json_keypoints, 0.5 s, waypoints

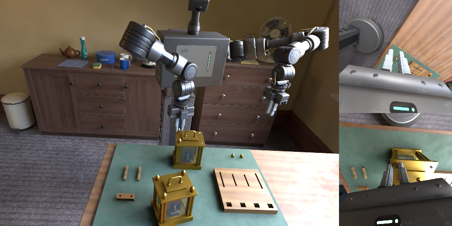R 382 -130 179, 0 0 -100, -9 100 0, 16. L 380 340 238, 0 0 -100, 99 17 0, 14. Base. Camera 1220 -406 765, -84 22 -50, 22 97 7
{"right": {"points": [381.4, -130.5, 299.4, 383.3, -147.9, 179.3, 380.2, -112.2, 179.4]}, "left": {"points": [380.1, 340.4, 357.9, 396.9, 343.2, 237.9, 363.2, 337.4, 237.9]}, "base": [0.0, 0.0, 0.000]}

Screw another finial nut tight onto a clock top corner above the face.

{"right": {"points": [381.7, -130.1, 300.3, 379.8, -140.0, 180.3, 383.7, -120.4, 180.3]}, "left": {"points": [380.2, 340.5, 357.8, 396.8, 343.2, 237.7, 363.2, 337.4, 237.8]}}
